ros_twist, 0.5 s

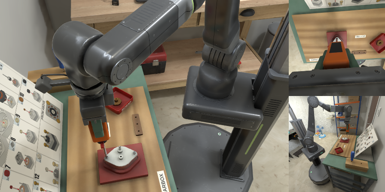R 365 451 1080, 1 0 -100, 42 -91 0, 42. Base. Camera 178 780 1564, 15 -67 -73, -98 -22 0

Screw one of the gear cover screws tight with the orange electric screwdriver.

twist: {linear: {x: 0.002, y: -0.002, z: -0.003}, angular: {x: 0.00, y: 0.00, z: 0.00}}
gripper: {position: 0.032}
cmd_vel: {linear: {x: 0.000, y: 0.000}, angular: {z: 0.000}}
